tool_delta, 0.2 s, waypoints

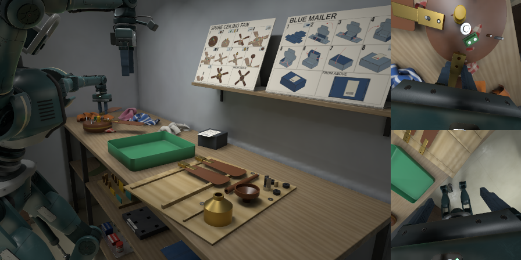R -209 54 891, 0 100 0, 10 0 -99, 110. L -594 375 1779, 0 100 0, -99 0 16, 25. Base. Camera 477, 0 26 96, 100 -1 0

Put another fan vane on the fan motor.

R500501500 L500500502500500500475 B500500500
